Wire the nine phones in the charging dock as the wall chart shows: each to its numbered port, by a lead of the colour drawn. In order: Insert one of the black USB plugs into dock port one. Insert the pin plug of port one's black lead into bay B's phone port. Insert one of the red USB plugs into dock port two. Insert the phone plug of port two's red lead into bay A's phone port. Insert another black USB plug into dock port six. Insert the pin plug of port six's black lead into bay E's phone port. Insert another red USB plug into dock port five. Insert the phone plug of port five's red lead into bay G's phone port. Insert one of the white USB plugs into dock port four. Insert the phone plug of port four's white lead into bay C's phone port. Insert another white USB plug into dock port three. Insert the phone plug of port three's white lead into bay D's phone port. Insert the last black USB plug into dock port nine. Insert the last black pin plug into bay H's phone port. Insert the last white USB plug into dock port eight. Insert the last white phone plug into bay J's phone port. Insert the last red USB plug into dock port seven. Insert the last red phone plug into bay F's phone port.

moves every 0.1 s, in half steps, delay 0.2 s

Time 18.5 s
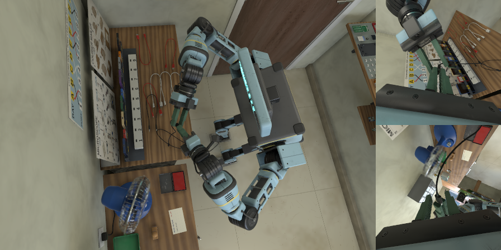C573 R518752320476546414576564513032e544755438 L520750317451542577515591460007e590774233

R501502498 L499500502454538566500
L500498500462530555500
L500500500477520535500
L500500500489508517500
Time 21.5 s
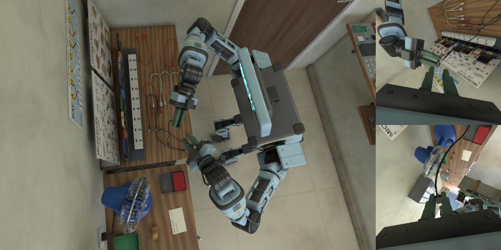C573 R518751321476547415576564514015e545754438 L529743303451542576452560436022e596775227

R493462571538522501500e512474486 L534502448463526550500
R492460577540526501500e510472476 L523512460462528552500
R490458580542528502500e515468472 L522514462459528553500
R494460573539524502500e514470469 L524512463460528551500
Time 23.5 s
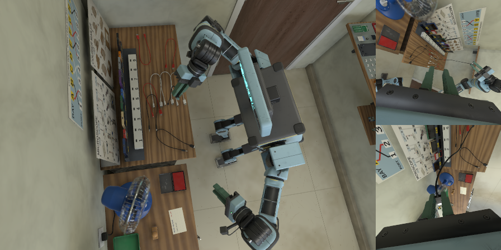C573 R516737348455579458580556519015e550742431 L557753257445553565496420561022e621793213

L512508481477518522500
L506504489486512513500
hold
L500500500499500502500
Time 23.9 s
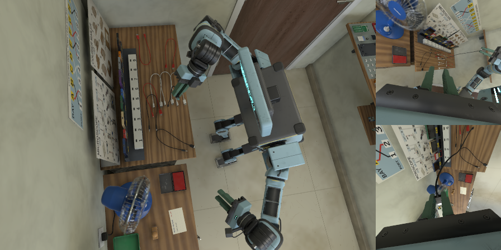C573 R516737348455579458580556519015e550742431 L560755253445554564518433572022e623794213

hold
L501500498500500500500
hold
L500500500
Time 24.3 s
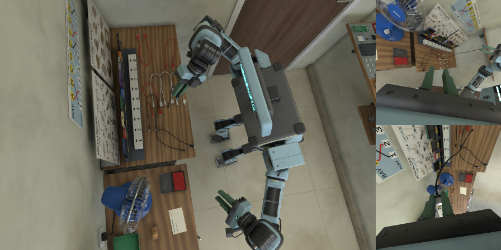C573 R516737348455579458580556519015e550742431 L560755253445554564519434572022e624794213

hold
hold
hold
hold
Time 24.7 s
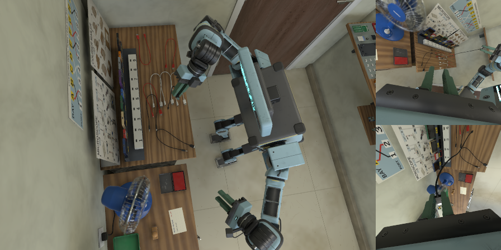C573 R516737348455579458580556519015e550742431 L560755253445554564519433572022e624794213

hold
hold
hold
hold
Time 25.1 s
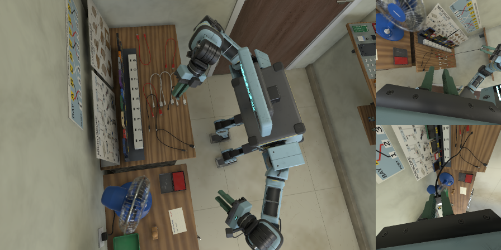C573 R516737348455579458580556519015e550742431 L560755253445554564519433572022e624794213

hold
hold
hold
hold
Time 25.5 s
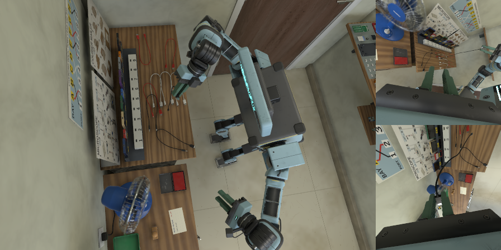C573 R516737348455579458580556519015e550742431 L560755253445554564519433572022e624794213

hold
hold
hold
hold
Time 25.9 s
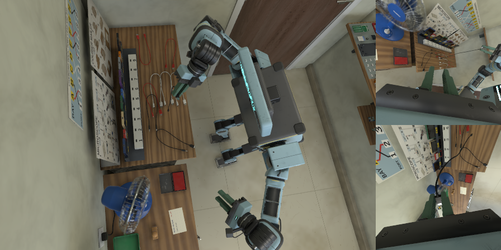C573 R516737348455579458580556519015e550742431 L560755253445554564519433572022e624794213

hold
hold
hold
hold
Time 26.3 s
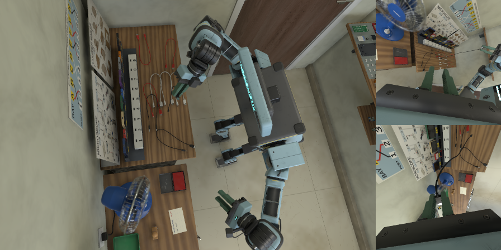C573 R516737348455579458580556519015e550742431 L560755253445554564519433572022e624794213

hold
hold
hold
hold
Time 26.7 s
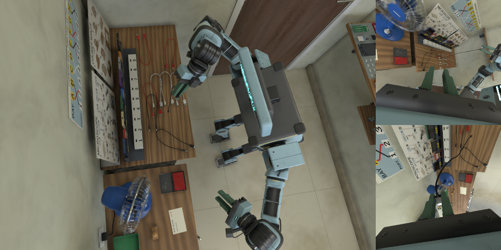C573 R516737348455579458580556519015e550742431 L560755253445554564519433572022e624794213

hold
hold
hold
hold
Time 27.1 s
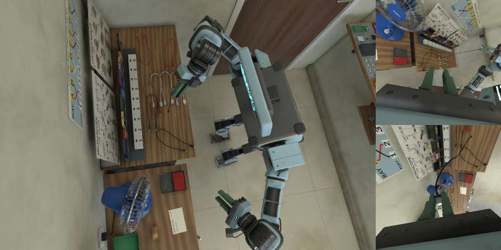C573 R516737348455579458580556519015e550742431 L560755253445554564519433572022e624794213

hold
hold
R491508504496506512500
R484518510493514526500e491526527
R476526517490520537500e483540536 Le500498500
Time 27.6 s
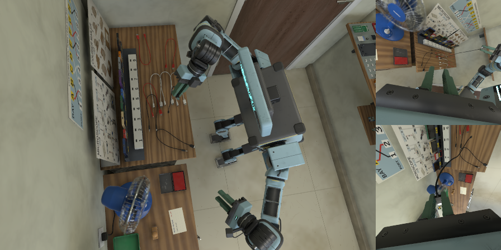C573 R516737348454578458580557519015e550743432 L560755253445554564519433572022e624794213

R472528519488522545500
R471530521485518551500
R472536519488510553500
R472546519514496548500
